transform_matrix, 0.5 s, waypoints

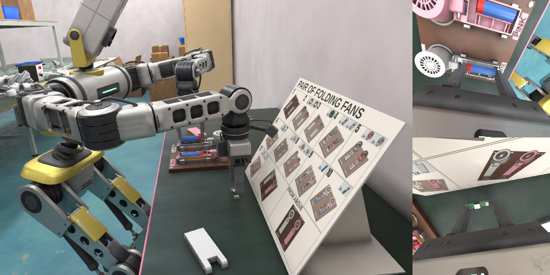R 550 -161 788, 0 0 -100, 41 -91 0, 52. L 342 87 817, 0 0 -100, -93 -36 0, 64. Base. Camera 707 -847 1155, -30 89 -33, 95 30 -5
right matrix: 0.912 0.411 -0.001 0.550 0.411 -0.912 0.001 -0.161 -0.001 -0.001 -1.000 0.788; gripper: 0.052
left matrix: 0.363 -0.932 0.000 0.342 -0.932 -0.363 -0.001 0.087 0.001 0.000 -1.000 0.817; gripper: 0.064
base: 0.000 0.000 0.000

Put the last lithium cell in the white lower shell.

right matrix: 0.912 0.410 -0.001 0.549 0.410 -0.912 0.001 -0.161 0.000 -0.001 -1.000 0.772
left matrix: 0.363 -0.932 0.000 0.340 -0.932 -0.363 -0.001 0.087 0.001 0.000 -1.000 0.807; gripper: 0.057
